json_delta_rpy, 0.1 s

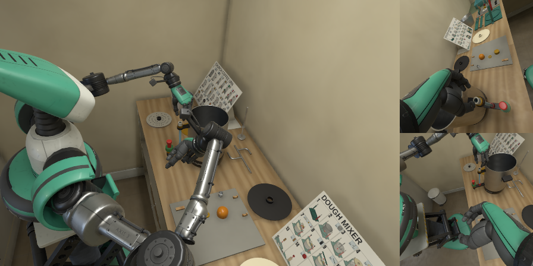R 307 -170 412, -68 17 -71, 58 72 -38, 29, tips 15 25 124, 24 69 125, 6 69 125, -10 40 66, -21 39 60. L 534 160 306, 0 0 -100, -28 96 0, 33, tips 15 -23 125, 24 -71 126, 6 -71 126, -10 -40 66, -22 -39 59. Base. Camera 34 -704 1034, 45 63 -64, 84 -54 6

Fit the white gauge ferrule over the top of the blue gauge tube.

{"right": {"grip": 0.31}, "left": {"position": {"x": 0.0, "y": -0.4, "z": -2.1}, "grip": 0.34}}
